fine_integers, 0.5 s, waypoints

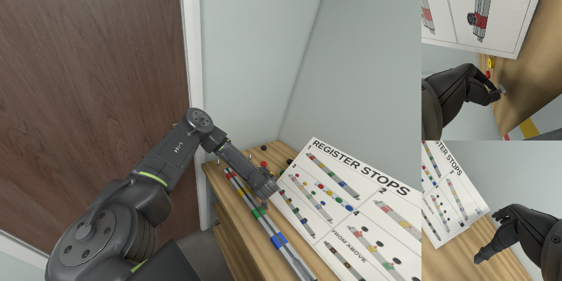R 436 -296 312, 0 0 -100, 100 0 0, 81, tips 13 -10 103, 18 89 104, 3 90 105, -11 90 102, -24 88 86. L 568 228 34, 22 68 -70, -95 30 0, 0, tips 14 -29 105, 13 -47 106, 6 -37 56, -8 -35 49, -18 -34 45. Base. Camera 115 62 547, 58 59 -57, 71 -70 0
43594,-29622,31162,-22194,-22199,14,8060,1256,-1037,10329,1774,8900,10427,331,8963,10528,-1054,8991,10218,-2366,8784,8576,56812,22801,3395,-14391,19663,5991,0,1429,-2936,10462,1343,-4675,10587,560,-3680,5551,-830,-3508,4914,-1784,-3391,4466,0,0,0

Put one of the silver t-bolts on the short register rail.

43576,-29609,31169,-22201,-22207,14,8060,1252,-1034,10329,1776,8898,10428,330,8961,10528,-1056,8989,10218,-2367,8783,8577,56818,22764,2259,-14392,19669,5997,0,1531,-3632,10264,1460,-3942,10322,558,-3715,5536,-840,-3514,4883,-1764,-3425,4448,8,7,2
